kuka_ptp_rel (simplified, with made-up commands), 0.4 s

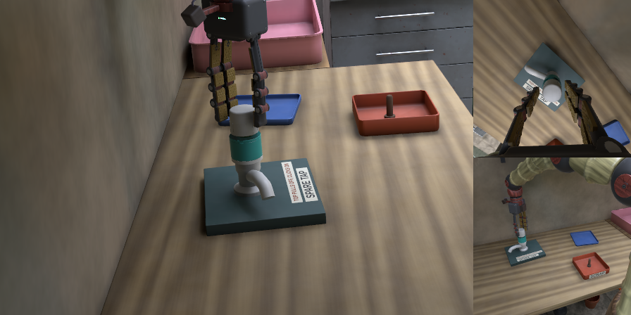R joints -35 56 13 49 0 62 152, 691 463 159, 1 1 -100, 89 -45 0, 58. Torso joints 312. Camera 341 1535 559, 30 -87 -39, -95 -29 -9

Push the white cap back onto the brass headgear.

PTP_REL {A1 0.01, A2 0.33, A3 0.12, A4 -0.10, A5 -0.01, A6 -0.32, A7 -0.01}
